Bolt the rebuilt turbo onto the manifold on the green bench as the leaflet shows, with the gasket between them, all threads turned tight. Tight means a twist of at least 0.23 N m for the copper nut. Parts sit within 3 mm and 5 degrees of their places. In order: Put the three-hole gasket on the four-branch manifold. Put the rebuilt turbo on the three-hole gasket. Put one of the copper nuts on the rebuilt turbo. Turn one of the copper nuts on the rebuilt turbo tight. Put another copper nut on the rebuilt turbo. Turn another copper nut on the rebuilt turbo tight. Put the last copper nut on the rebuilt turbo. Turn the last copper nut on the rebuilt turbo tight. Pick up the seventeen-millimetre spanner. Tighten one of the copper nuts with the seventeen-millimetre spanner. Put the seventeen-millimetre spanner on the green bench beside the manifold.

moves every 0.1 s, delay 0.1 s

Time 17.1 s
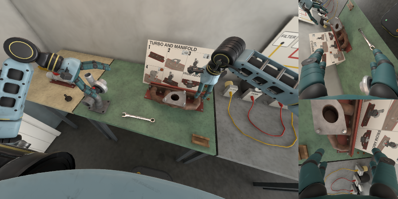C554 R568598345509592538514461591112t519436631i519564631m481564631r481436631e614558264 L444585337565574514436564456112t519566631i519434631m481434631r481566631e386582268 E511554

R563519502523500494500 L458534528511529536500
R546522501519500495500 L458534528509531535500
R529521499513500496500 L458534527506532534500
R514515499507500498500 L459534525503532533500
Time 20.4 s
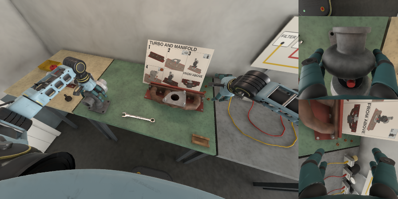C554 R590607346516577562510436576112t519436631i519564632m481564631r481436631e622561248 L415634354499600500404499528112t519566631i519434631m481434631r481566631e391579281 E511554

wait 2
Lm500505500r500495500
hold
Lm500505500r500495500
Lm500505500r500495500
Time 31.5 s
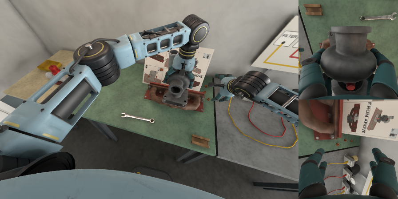C555 R589607345516577562510436576112t519436631i519564632m481564631r481436631e621562245 L534594345499600500404499529104t519559632i519439632m481486631r481524631e465546310 E511554

L498501496
L498502496
L498501496
L498498496
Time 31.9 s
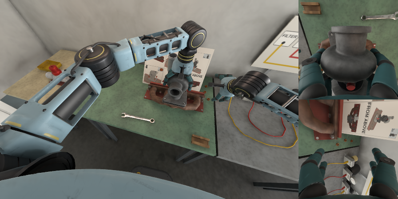C555 R589607345516577562510436576112t519436631i519564632m481564631r481436631e621562245 L534598345499600500404499529104t519559632i519439632m481486631r481524631e464548310 E511554

L498495496
hold
hold
L498490496
hold
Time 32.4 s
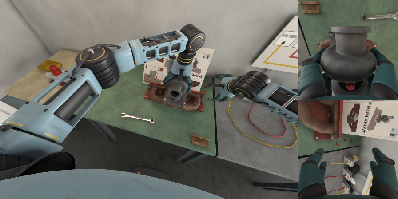C555 R589607345516577562510436576112t519436631i519564632m481564631r481436631e621562245 L534600345500600500404499529104t519560632i519439632m481486631r481524631e464549310 E511554

hold
L498499496t500479503i500535503m500527485r500472488
Lt501500500i500501500m500499500r500501500
L498498496t500502500i500498500m500498500r500502500
Lt500502501m500496500r500504500
Lt499502501i500499501m500484500r500515500
Lt499501500m500462498r500538498
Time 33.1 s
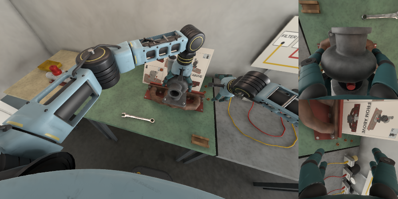C554 R589607346516577562510436576112t519436631i519564632m481564631r481436631e621562246 L534600346500600501404500529112t520564631i519435631m481481631r481529631e464549311 E511554

Lt499501500i500499500m500445494r500547494
Lm500455494r500535494
Lm500481498r500510499
Lm500499501r500496502
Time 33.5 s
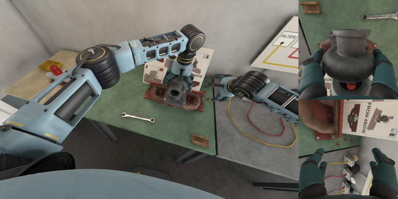C554 R590607346516577562510436576112t519436631i519564632m481564631r481436631e621562248 L534600346500600501404500529112t519566631i519434632m481430628r481573628e465549312 E511554

Lm500506503r500493503
Lr500495502
Lt500499500
hold
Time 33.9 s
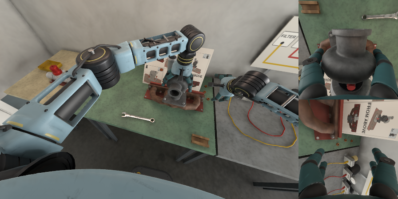C554 R589607346516577562510436576112t519436631i519564632m481564631r481436631e621562247 L534600346500600501404499529112t519566631i519434631m481434631r481566631e465549312 E511554

hold
Lt500500499
hold
L497500499
L496500499
Lt500500501
hold
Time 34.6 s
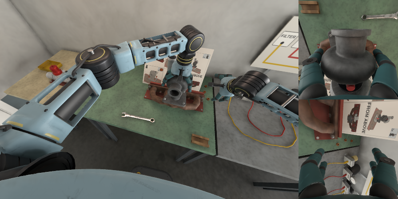C554 R589607346516577562510436576112t519436631i519564632m481564631r481436631e621562247 L533600346500600501404499529112t519566631i519433631m481434631r481566631e464549312 E511554

Li500501500
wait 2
R499491499501501502500t500511500i500490499m500488500r500511500 L498497499i500502501
R500481500504503505500t500513500i500489499m500487500r500513500 L498493499
R503466502509508513500t500512500i500489499m500488500r500512500 L499486499
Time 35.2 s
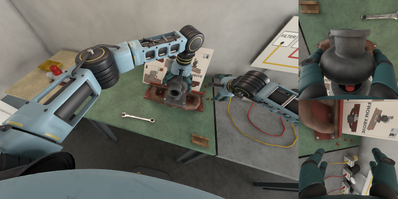C554 R589606346515576563511436576100t519443631i519559632m481558631r481442631e622561247 L533600346500600501404499529112t519566631i519433631m481434631r481566631e464549312 E511554

R507456504514513521500t500512500i500489500m500488500r500511500 L499477498i500503501
R512458507517517529500t500512500i500488500m500488500r500512500 L499460498
R515468509519519535500t500512500i500488500m500488500r500512500 L498444498i500501500e508471495
R517486511519519538500t500512500i500488500m500488500r500511500 L499437499i500499500e511468492
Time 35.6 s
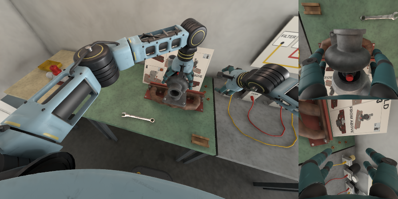C554 R592593348508569572538431562071t519458631i519545631m481544631r481456631e624559240 L534591346500600501404500529112t519566631i519435632m481434631r481566631e465544311 E511554

R518502512518518541500t500512500i500488500m500488500r500512500 L499440498e511469490
R518519512518516542500t500512500i500488500m500488500r500512500 L498454498
R518534512518513543500t500505500i500488500m500488500r500512500 L498468499
R516551511517509542500t500505500i500493500m500495500r500505500 L498482499
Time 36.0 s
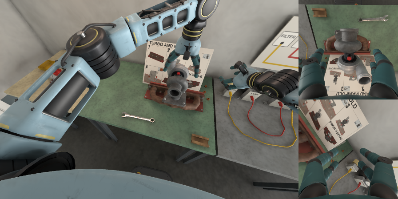C554 R598594353495554584577448538042t519473631i519531631m481530631r481470631e625561234 L533573346500600501404500529112t519566631i519434631m481434631r481566631e468535309 E511554

R514564509516506539500i500495500m500495500r500506500
R510574506513503534500t500504499i500495499m500494499r500506499
R508579502510501528500t500512496i500482494m500481494r500519494
R505579500507500522500t500501500i500498500m500499500r500501500
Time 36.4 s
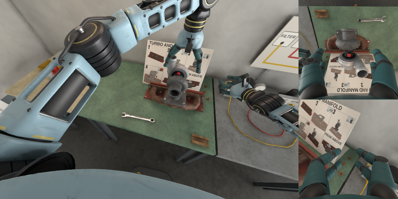C554 R602613357481534592595481526030t519477631i519524631m481522631r481478631e622573235 L533570346500600501404499529112t519566631i519434631m481434631r481566631e468534309 E511554

R502574499505500517500t500497501
R500560499503501511500
R499543499502501506500
R498525499501501503500
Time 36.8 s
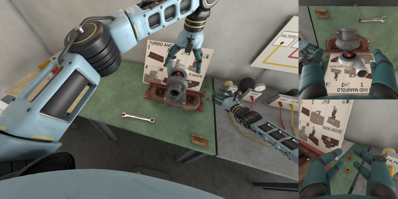C554 R604636358476525594597498525029t519477631i519522631m481522631r481478631e615583241 L533570346500600501404499529112t519566631i519434631m481434631r481566631e468534309 E511554

Rm500501500
hold
hold
hold
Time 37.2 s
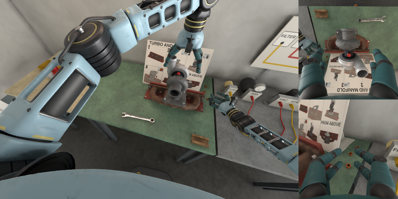C554 R604640358476524594597500525030t519477631i519523631m481523631r481477631e614585242 L533570346500600501404499529112t519566631i519434631m481434631r481566631e468534309 E511554

hold
hold
R498499499
R497499499
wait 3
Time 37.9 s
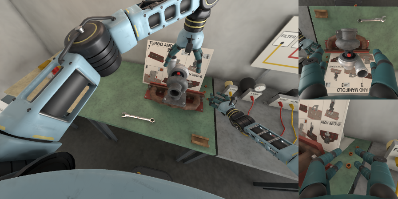C554 R603641358476524594597500525030t519477631i519523631m481523631r481477631e614585242 L533570346500600501404499529112t519566631i519434631m481434631r481566631e468534309 E511554

R498501501
R498504502
R497509506500499500500
R496514509
R496518511
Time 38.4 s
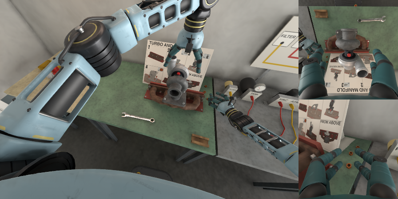C554 R603643359475524594597500525030t519477631i519523631m481523631r481477631e612586245 L533570346500600501404499529112t519566631i519434631m481434631r481566631e468534309 E511554

R496518511
R496516508
R497511506
R498508504e491501514
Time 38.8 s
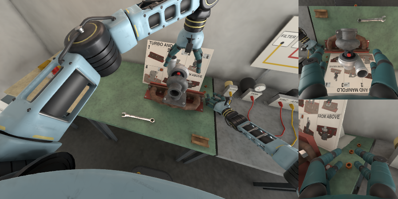C554 R602649362475524594597500526030t519477631i519523631m481523631r481477631e607589251 L533570346500600501404499529112t519566631i519434631m481434631r481566631e468534308 E511554

R498504502
R499502501
hold
hold
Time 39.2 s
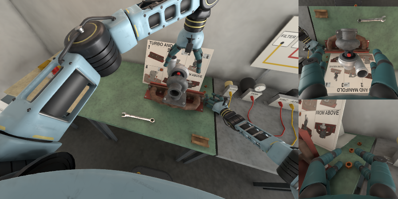C554 R602651364475524594597500526030t519477631i519523631m481523631r481477631e606589253 L533570346500600501404499529112t519566631i519434631m481434631r481566631e468534308 E511554

hold
Rt500504500i500495500m500495500r500505500
hold
Rt500504500i500495500m500495500r500505500
Rt500504500i500495500m500495500r500505500
